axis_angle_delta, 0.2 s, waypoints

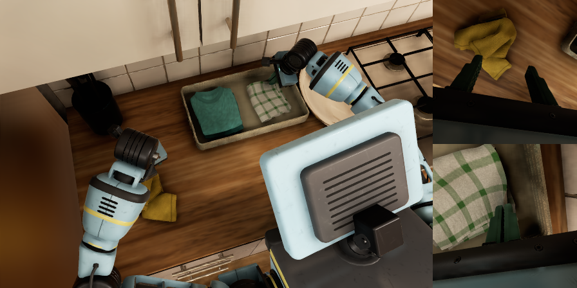R 734 -84 950, 28 19 -94, 96 -6 27, 2. L 463 402 1119, 20 6 -98, 28 -96 0, 67. Base. Camera 111 320 1944, 40 -13 -91, -29 -96 1

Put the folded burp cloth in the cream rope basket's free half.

right position: 0.1 -0.5 0.0; rotation: 0.29 0.96 0.00 0.5; gripper: 0.0
base: 0.0 0.0 0.0
